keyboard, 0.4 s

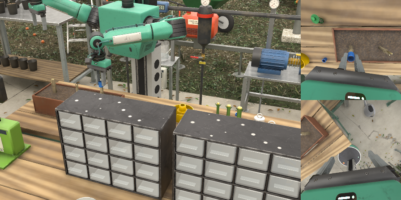R -625 550 1926, 0 100 1, -66 -1 75, 110. L -249 718 1525, 1 100 0, -85 1 53, 22. Base. Camera 909, -1 47 88, 100 2 0

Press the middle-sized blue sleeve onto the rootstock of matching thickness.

L> f9 x21
